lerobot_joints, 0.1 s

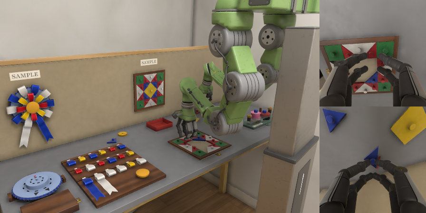R joints 14 2 29 82 136 117 66, 556 -337 944, 27 -16 -95, 50 86 0, 8, tips 18 -11 146, 18 13 146, -18 5 145, -18 -5 145. L joints -23 -33 46 96 125 141 -44, 343 89 914, 0 0 -100, 98 -21 0, 23, tips 18 19 146, 18 -19 146, -18 -19 146, -18 19 147. Torso joints 808. Base. Camera -396 1017 1452, 67 -67 -31, -71 -71 0
{"right_j1.pos": 13.6, "right_j2.pos": 1.8, "right_j3.pos": 29.1, "right_j4.pos": 81.8, "right_j5.pos": 135.7, "right_j6.pos": 116.6, "right_j7.pos": 66.4, "right_grip.pos": 6, "right_thumb_x.pos": 18.4, "right_thumb_y.pos": -11.2, "right_thumb_z.pos": 146.4, "right_index_x.pos": 18.4, "right_index_y.pos": 12.7, "right_index_z.pos": 146.5, "right_middle_x.pos": -18.4, "right_middle_y.pos": 5.5, "right_middle_z.pos": 145.3, "right_ring_x.pos": -18.4, "right_ring_y.pos": -5.4, "right_ring_z.pos": 145.3, "left_j1.pos": -22.7, "left_j2.pos": -32.8, "left_j3.pos": 46.2, "left_j4.pos": 96.2, "left_j5.pos": 125.2, "left_j6.pos": 140.7, "left_j7.pos": -43.9, "left_grip.pos": 18, "left_thumb_x.pos": 18.5, "left_thumb_y.pos": 19.3, "left_thumb_z.pos": 146.3, "left_index_x.pos": 18.4, "left_index_y.pos": -19.3, "left_index_z.pos": 146.1, "left_middle_x.pos": -18.4, "left_middle_y.pos": -19.0, "left_middle_z.pos": 146.5, "left_ring_x.pos": -18.4, "left_ring_y.pos": 19.2, "left_ring_z.pos": 146.6, "t1.pos": 807.8, "forward.pos": 0.0, "left.pos": 0.0, "turn_left.pos": 0.0}

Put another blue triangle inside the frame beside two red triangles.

{"right_j1.pos": 6.5, "right_j2.pos": -3.6, "right_j3.pos": 30.6, "right_j4.pos": 86.7, "right_j5.pos": 130.8, "right_j6.pos": 120.2, "right_j7.pos": 72.5, "right_grip.pos": 0, "right_thumb_x.pos": 18.4, "right_thumb_y.pos": 0.3, "right_thumb_z.pos": 141.3, "right_index_x.pos": 18.4, "right_index_y.pos": -4.3, "right_index_z.pos": 138.8, "right_middle_x.pos": -18.4, "right_middle_y.pos": -7.6, "right_middle_z.pos": 138.4, "right_ring_x.pos": -18.4, "right_ring_y.pos": 8.2, "right_ring_z.pos": 138.4, "left_j1.pos": -17.0, "left_j2.pos": -29.0, "left_j3.pos": 49.1, "left_j4.pos": 92.4, "left_j5.pos": 120.0, "left_j6.pos": 147.3, "left_j7.pos": -38.4, "left_grip.pos": 18, "left_thumb_x.pos": 18.5, "left_thumb_y.pos": 19.2, "left_thumb_z.pos": 146.3, "left_index_x.pos": 18.4, "left_index_y.pos": -19.5, "left_index_z.pos": 146.1, "left_middle_x.pos": -18.4, "left_middle_y.pos": -19.4, "left_middle_z.pos": 146.6, "left_ring_x.pos": -18.4, "left_ring_y.pos": 19.6, "left_ring_z.pos": 146.8, "t1.pos": 807.8, "forward.pos": 0.0, "left.pos": -0.1, "turn_left.pos": 0.0}
